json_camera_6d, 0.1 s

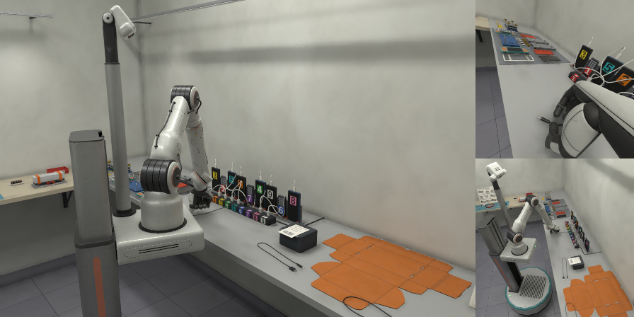R -238 283 1970, -28 92 28, 16 -24 96, 3, tips 24 49 154, 25 85 156, 9 62 105, -14 57 94, -30 55 84. Base. Camera 1538, -1 -97 -24
{"arm": {"position": [-0.238, 0.283, 1.970], "rotation": [-0.946, -0.315, 0.078, 0.159, -0.241, 0.958], "gripper": 0.003, "thumb": [0.024, 0.049, 0.154], "index": [0.025, 0.085, 0.156], "middle": [0.009, 0.062, 0.105], "ring": [-0.014, 0.057, 0.094], "little": [-0.030, 0.055, 0.084]}, "base": [0.000, 0.000, 0.000]}

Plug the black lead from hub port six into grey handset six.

{"arm": {"position": [-0.238, 0.288, 1.972], "rotation": [-0.943, -0.319, 0.094, 0.176, -0.239, 0.955], "gripper": 0.003, "thumb": [0.025, 0.049, 0.155], "index": [0.025, 0.084, 0.157], "middle": [0.009, 0.062, 0.105], "ring": [-0.014, 0.057, 0.094], "little": [-0.030, 0.056, 0.084]}, "base": [0.000, 0.000, 0.000]}
